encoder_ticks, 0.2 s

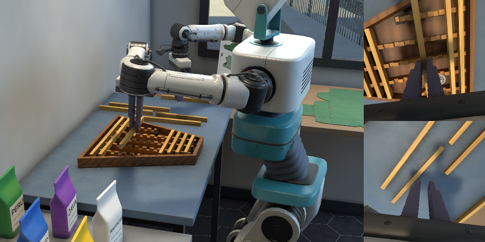R joints 90 46 -83 106 -88 97 18, 443 -197 934, -1 1 -100, 68 -73 -1, 16. L joints 102 34 -97 102 -84 87 -13, 463 133 937, 5 1 -100, 98 18 5, 10. Torso joints 330. Base. Camera -285 1523 1617, 35 -85 -39, -92 -39 2
3069,2568,1107,3257,1050,3148,2252,16,3203,2436,943,3205,1095,3037,1905,10,330,0,0,2048

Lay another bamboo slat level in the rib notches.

3067,2614,1109,3193,1037,3154,2266,16,3187,2397,948,3219,1110,3031,1957,0,330,0,0,2048
